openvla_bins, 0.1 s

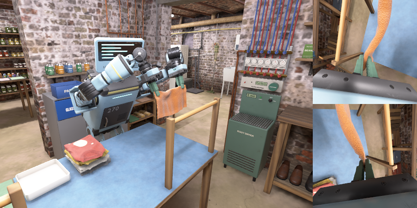R 1 -50 915, 39 91 12, 68 -20 -71, 5. L 147 -101 1067, 21 97 -8, -67 20 71, 11. Base. Camera 1478, 1 -95 -32

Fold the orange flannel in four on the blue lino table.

132 137 132 128 124 127 0 128 136 135 129 124 128 15 128 128 128
